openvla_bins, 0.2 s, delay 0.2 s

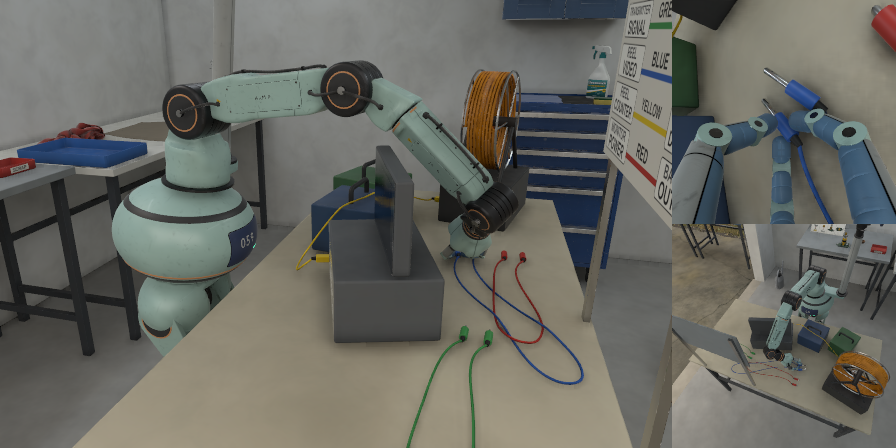R 279 60 1230, -4 36 93, 5 93 -36, 15, tips 0 -15 147, 15 5 147, -14 5 146. Base. Camera 493, 0 -94 -34

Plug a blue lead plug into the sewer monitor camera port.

128 129 128 128 128 128 0 128 126 130 130 129 130 126 129 130 128 128 128
